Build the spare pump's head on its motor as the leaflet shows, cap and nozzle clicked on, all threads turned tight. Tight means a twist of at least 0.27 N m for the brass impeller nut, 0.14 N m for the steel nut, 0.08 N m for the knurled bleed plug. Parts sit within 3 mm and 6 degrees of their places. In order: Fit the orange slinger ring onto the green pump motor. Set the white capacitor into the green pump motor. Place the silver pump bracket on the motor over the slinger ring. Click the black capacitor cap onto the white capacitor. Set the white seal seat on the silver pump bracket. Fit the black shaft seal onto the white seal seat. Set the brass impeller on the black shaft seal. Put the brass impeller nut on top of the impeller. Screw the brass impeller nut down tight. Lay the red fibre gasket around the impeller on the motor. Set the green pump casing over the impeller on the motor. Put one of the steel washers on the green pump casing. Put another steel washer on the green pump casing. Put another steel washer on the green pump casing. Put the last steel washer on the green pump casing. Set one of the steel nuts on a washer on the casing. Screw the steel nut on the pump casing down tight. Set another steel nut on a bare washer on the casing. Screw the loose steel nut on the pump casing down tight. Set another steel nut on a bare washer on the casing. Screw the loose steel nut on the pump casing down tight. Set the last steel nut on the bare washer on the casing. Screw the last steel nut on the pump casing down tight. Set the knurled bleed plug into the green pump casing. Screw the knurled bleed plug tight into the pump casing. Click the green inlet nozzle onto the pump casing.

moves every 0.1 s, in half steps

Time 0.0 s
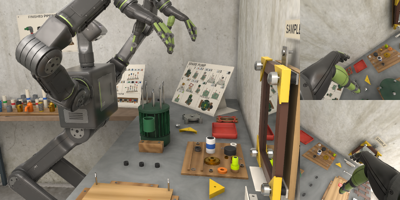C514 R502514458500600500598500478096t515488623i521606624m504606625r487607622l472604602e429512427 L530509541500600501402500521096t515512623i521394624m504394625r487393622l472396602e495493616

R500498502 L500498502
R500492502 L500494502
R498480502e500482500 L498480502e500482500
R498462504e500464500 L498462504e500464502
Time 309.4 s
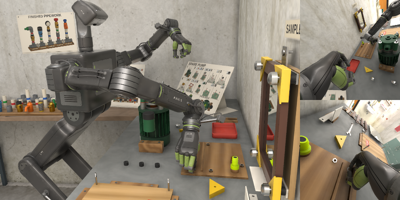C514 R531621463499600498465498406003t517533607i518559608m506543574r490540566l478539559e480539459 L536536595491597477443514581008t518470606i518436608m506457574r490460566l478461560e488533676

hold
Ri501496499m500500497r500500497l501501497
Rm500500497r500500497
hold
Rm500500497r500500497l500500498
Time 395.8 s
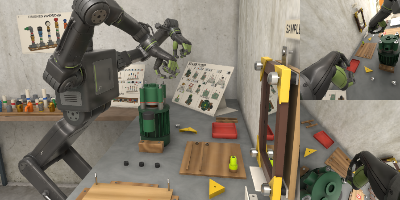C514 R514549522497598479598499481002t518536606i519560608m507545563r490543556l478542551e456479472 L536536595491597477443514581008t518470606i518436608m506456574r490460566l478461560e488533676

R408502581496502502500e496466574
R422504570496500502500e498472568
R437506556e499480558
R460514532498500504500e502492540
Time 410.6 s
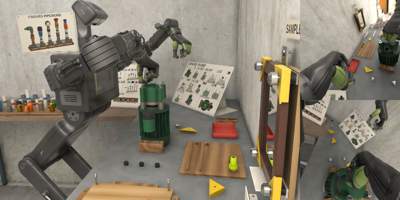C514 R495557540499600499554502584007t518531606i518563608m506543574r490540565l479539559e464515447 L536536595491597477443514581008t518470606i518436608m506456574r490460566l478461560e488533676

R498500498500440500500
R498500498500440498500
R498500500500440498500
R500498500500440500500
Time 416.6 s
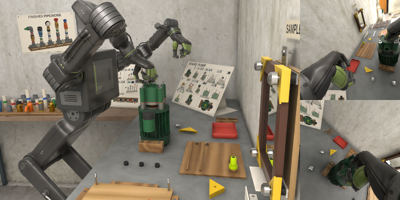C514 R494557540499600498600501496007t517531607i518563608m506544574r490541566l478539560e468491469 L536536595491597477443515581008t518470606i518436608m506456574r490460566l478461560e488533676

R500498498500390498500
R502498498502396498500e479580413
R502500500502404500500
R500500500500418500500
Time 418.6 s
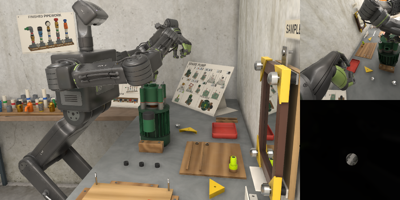C514 R494558542499600499403499525002t518534606i519559608m506543574r490541566l478539559e488532478 L536536595491597477443514581008t518470606i518436608m506456574r490460566l478461560e488533676

R500498496500594498500t500506497i501492496
R502498496500618498500m500500497r500500497e455490406
R502498496500622500500t501507497i501492496m500500497r500500497l501500498
R500498496500624500500m500500497l500500498e435470407
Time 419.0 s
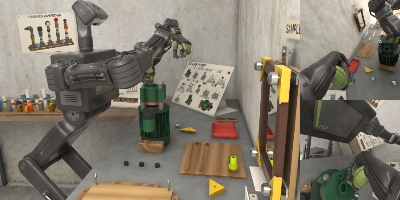C514 R494558541500600498453502588001t517535606i518558608m506544570r491540562l479539556e480530460 L536536595491597477443514581008t518470606i518436608m506456574r490460566l478461560e488533676

R500498496502618500500m500500497r500500497l500500498
R498498496504598500500m500500497r499500497l500500498
R498498496502576500500m500500497l500501498e456456464
R498498498500564500500i502491495m500500497r500501497l500501498
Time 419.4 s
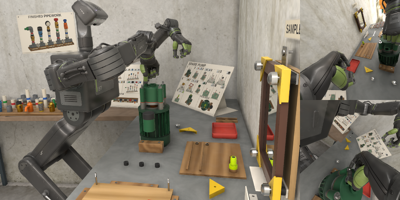C514 R495558540499600498519502598001t517535606i518558608m506544566r490540559l479540554e468521448 L536536595491597477443514581008t518470606i518436608m506456574r490460566l478461560e488533676

R496498498500562498500
R496498496502562498500m500501498r500501498l500501498
R496498496502560500500
R496498498500560500500
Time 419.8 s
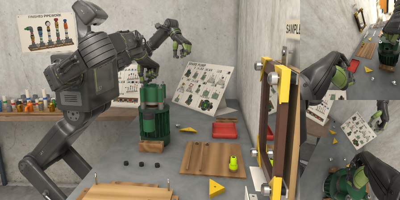C514 R495558540499600499560501580002t517534606i519558608m506545564r490541557l478541552e462512446 L537536595491597477443514581008t518470606i518436608m506456574r490460566l478461560e488533676

R496498498500562500500m500501499r500501499l500501499
R494498498500572500500e494432536
R494498498500586500500
R494498498500596500500
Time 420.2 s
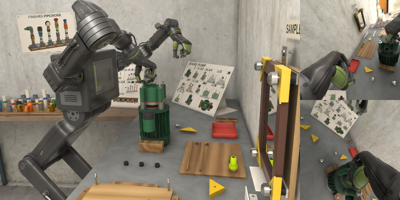C514 R495557539499600499594501534002t517534606i519558608m506545563r490542556l478542551e461498454 L537536595491597477443514581008t518470606i518436608m506456574r490460566l478461560e488533676

R494498500500606500500
R494498500498612500500e513420623
R494498500498620500500
R494498502498620500500
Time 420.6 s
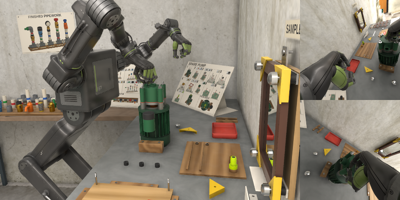C514 R494557539499600499588500453002t517534606i519558608m506545563r490542556l478542551e464483477 L536536595491597477443514581008t518470606i518436608m506456574r490460566l478461560e488533676

R494498502500622500500
R496498502500602500500e517494585
R496496502498556500500
R498498500498518500500
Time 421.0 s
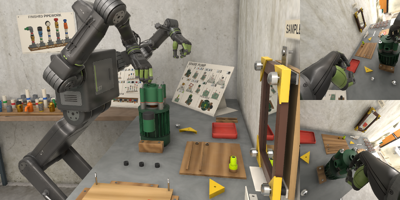C514 R493557540500600499549499413002t517535606i519558609m506545563r490542556l478542551e467480494 L536536595491597477443514581008t518470606i518436608m506456574r490460566l478461560e488533676

R498498500
hold
R498498500502518502500
R498498502502564502500t502506498r499501500e525522527
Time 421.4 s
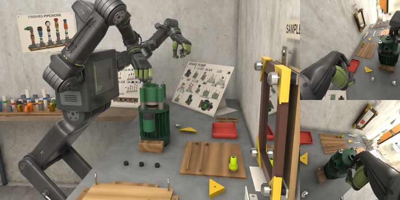C514 R493557540500600500537500407002t517535606i519558609m506545563r490542556l478542551e467480495 L536536595491597477443514581008t518470606i518436608m506456574r490460566l478461560e488533676

R498498502500584500500t501504499i500495497r500501500
R498498502498552500500t500501500i500499500r501500500
R498502500500516500500t500497499i500504500m500500501r500499501
Rt500495501i500505500
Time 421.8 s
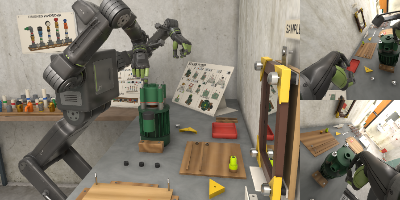C514 R493556540500600499505499400004t517534606i519560608m506545563r491542556l478542551e470483499 L536536595491597477443514581008t518470606i518436608m506456574r490460566l478461560e488533676

Rt500496500m500499502r500499502l500499502
Rm500499505r500499505l501498505
Rm500498507r500499505l501497505
Rm500499507r499499506l501498506
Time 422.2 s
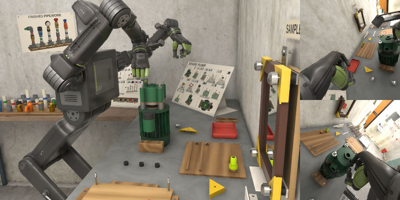C514 R493557540500600499506499400008t517531606i518563608m506544569r491541561l478539556e470483499 L536536595491597477443514581008t518470606i518436608m506456574r490460566l478461560e488533676

R498500498500496500500m500500506r499500505
R500500498500460500500l501500503
R502500496502414500500r500500502
R502502496502388500500
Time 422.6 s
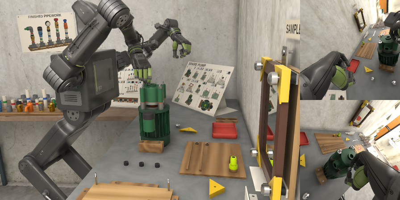C514 R493557540500600499545499411008t517531606i518563608m506544574r490540566l479539559e470483495 L536536595491597477443515581008t518470606i518436608m506456574r490460566l478461560e488533676

R502500496500378500500m500500501
R500498496500378500500
R500498498500380500500
R502498498500382500500
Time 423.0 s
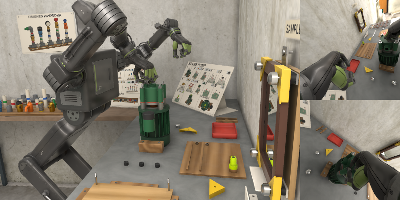C514 R494557540499600499598501480008t517531606i518563608m506544574r490540566l479539559e469489474 L536536595491597477443514581008t518470606i518436608m506456574r490460566l478461560e488533676

R502498498500386500500e482572385
R500498498500392498500
R500498500502398498500
R500498500502408500500
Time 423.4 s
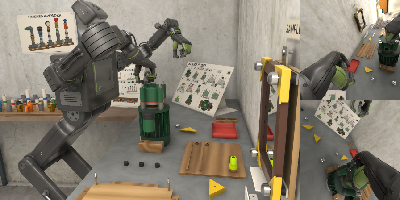C514 R494557540500600499584501555008t517531606i518563608m506544574r490540566l479539559e465505452 L536536595491597477443514581008t518470606i518436608m506456574r490460566l478461560e488533676

R502498500500422500500e494556462
R502498500500434500500
R500498500500438500500
R498500500500440500500
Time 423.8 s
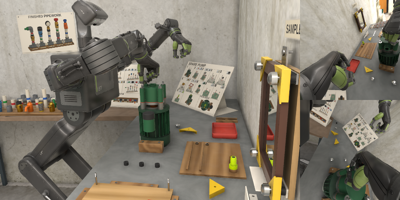C514 R495557540499600499547501588008t517531606i518563608m506544574r490540566l479539559e465517446 L536536595491597477443514581008t518470606i518436608m506456574r490460566l478461560e488533676

R498500498500440500500
R498500498500440500500
R498498500500438498500
R498498502500432498500e534532528
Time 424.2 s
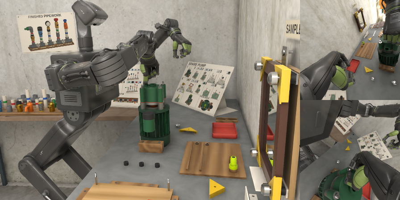C514 R495558541500600499503501600008t517531606i518563608m506544574r490540566l479539559e470526448 L536536595491597477443514581008t518470606i518436608m506456574r490460566l478461560e488533676

R498500502500410500500t500500501
R496500500500390500500
R496500500500380500500e561524585
R496500500500378498500t500505500i500494500e557506597
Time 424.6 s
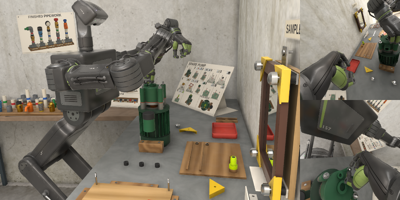C514 R494557541499600499430500571008t518531607i518563608m506544574r490540566l479539559e481533461 L537536595491597477443514581008t518470606i518436608m506456574r490460566l478461560e488533676

R496500502500378498500e547492598
R496500500498394500500
R496500498498438500500t500499500i500499499
R498500498498496498500t500500498i501496497m500500499r500500499
